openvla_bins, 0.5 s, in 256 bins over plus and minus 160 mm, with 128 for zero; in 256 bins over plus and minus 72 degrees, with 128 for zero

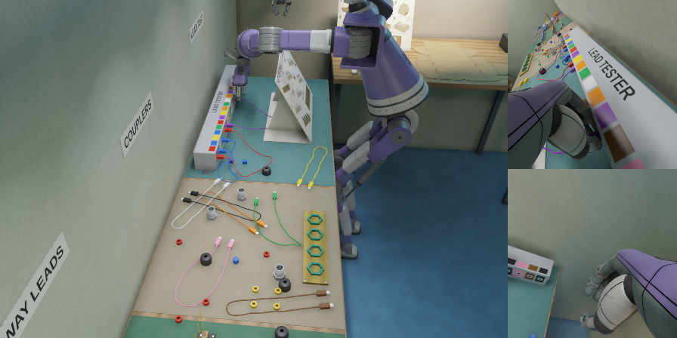R 124 -719 1991, 0 79 61, -90 -27 34, 23, tips 15 28 124, 24 65 125, 6 66 125, -10 40 66. L -72 -318 1926, -2 79 61, 11 -60 79, 7, tips 13 -36 124, 23 -58 125, 6 -58 125, -11 -43 56. Base. Camera 966, -1 -80 -60

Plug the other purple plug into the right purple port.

128 128 128 128 128 128 61 128 128 128 128 128 128 128 128 128 128 128 128 127 127 128 128 130 126 0 128 127 127 128 129 127 128 128 128 128 128 128 128 128 128
